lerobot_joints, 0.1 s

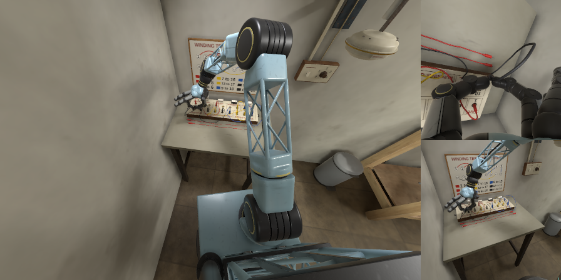R joints 1 43 15 87 18 54 -93, 781 224 125, -8 40 -91, -3 91 40, 3, tips 0 -14 157, 30 125 156, 0 12 162, -30 126 155. Torso joints 445. Base. Camera 11 195 787, 58 -7 -81, -12 -99 0
{"j1.pos": 1.1, "j2.pos": 42.6, "j3.pos": 14.7, "j4.pos": 86.7, "j5.pos": 17.8, "j6.pos": 53.7, "j7.pos": -93.5, "grip.pos": 2, "thumb_x.pos": 0.0, "thumb_y.pos": -14.5, "thumb_z.pos": 157.1, "index_x.pos": 30.3, "index_y.pos": 124.8, "index_z.pos": 156.5, "middle_x.pos": 0.0, "middle_y.pos": 11.5, "middle_z.pos": 161.8, "ring_x.pos": -30.3, "ring_y.pos": 125.9, "ring_z.pos": 155.0, "t1.pos": 445.3, "forward.pos": 0.0, "left.pos": 0.0, "turn_left.pos": 0.0}

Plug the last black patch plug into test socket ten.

{"j1.pos": 0.7, "j2.pos": 48.4, "j3.pos": 17.9, "j4.pos": 73.6, "j5.pos": 10.9, "j6.pos": 69.6, "j7.pos": -100.0, "grip.pos": 0, "thumb_x.pos": 0.0, "thumb_y.pos": -0.1, "thumb_z.pos": 146.7, "index_x.pos": 30.3, "index_y.pos": 125.1, "index_z.pos": 156.2, "middle_x.pos": 0.0, "middle_y.pos": -11.9, "middle_z.pos": 145.8, "ring_x.pos": -30.3, "ring_y.pos": 126.0, "ring_z.pos": 154.9, "t1.pos": 445.1, "forward.pos": -0.1, "left.pos": 0.0, "turn_left.pos": 0.0}
